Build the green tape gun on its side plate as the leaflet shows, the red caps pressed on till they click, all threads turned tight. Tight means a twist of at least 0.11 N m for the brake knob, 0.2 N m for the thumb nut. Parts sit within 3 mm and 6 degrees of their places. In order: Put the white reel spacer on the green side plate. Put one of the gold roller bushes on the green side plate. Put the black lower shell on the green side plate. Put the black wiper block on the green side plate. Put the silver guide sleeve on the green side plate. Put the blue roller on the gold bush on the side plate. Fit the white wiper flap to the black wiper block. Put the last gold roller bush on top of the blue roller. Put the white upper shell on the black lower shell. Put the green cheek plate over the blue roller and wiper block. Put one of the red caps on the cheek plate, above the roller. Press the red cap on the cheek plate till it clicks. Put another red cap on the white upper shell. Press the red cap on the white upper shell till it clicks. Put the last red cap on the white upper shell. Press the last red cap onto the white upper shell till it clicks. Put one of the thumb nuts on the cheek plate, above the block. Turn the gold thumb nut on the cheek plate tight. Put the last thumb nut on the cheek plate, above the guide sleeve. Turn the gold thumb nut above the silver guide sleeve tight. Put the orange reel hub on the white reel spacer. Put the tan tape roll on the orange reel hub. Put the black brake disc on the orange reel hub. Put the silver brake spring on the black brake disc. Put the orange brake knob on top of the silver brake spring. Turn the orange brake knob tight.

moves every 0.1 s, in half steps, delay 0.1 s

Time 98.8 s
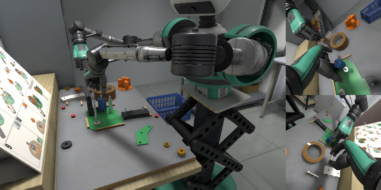C525 R433567466501600499538499408019t515530624i523564626m506564626r490540566l478539560e480549537 L452580432499600498543499410071t515512623i515394624m506457576r490460566l478461559e524521356

R497504514500502500500 L506484495t500489501i499512502
R491512537 L515460487500502500500t500485501i499518498
R485520561500504500500 L535454471500506500500t500487499i500515497
R481528579 L557470449500510500500t500490494i500510490e549492448
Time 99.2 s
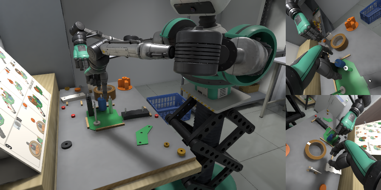C525 R432569471501600499537499407019t515530624i523564626m506564626r490540566l478539560e481549539 L454574430498600498542499409051t515500624i514410624m506457574r490460566l478461560e525520355

R486536569500502500500 L570488434500512500500t500490487i501510484e566498435
R492542542502502500500 L576498428500512498500t500489484i501511487e572506436
R496534518 L576500428500512498500t501490487i501503492e575512440
L576500428500512498500t501495493i501503498e579512447
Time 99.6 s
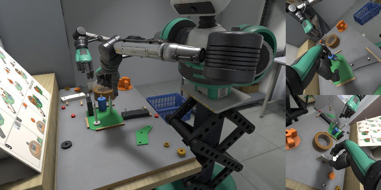C525 R429578483501600499535499406019t515530624i523564626m506564626r490540566l478539560e485550546 L471572415498600499533500406030t516485609i516423608m506457574r490460566l478461560e542520339

R500502500 L576500428500512498500t500497498e584514451
L578500428500512498500i501505499l501500499e584518459
L578502430500514498500t500496500i501506499m500500497r500500498l501499498e585520465
L576500430498514498500t501499500i500500501m500499500r500500501l501500500e587518471
